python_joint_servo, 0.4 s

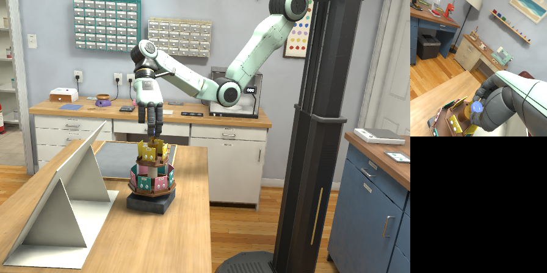R joints -14 31 89 39 -108 -63, 590 255 263, 0 0 -100, -7 100 0, 23, tips 20 33 148, 31 75 150, 7 75 150, -13 51 68. Torso joints 829. Base. Camera 639 1329 601, -19 -93 -31, -98 18 6
arm.servo_j([-0.242, 0.539, 1.560, 0.678, -1.891, -1.108])
arm.gripper.move(0.023)
arm.move_thumb(0.020, 0.033, 0.148)
arm.move_index(0.031, 0.075, 0.150)
arm.move_middle(0.007, 0.075, 0.150)
arm.move_ring(-0.013, 0.051, 0.068)
torso.move(0.829)
base.move(0.000, 0.000, 0.000)

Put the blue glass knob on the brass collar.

arm.servo_j([-0.242, 0.530, 1.540, 0.672, -1.876, -1.121])
arm.gripper.move(0.008)
arm.move_thumb(0.021, 0.045, 0.145)
arm.move_index(0.030, 0.069, 0.148)
arm.move_middle(0.007, 0.069, 0.148)
base.move(0.000, 0.000, 0.001)
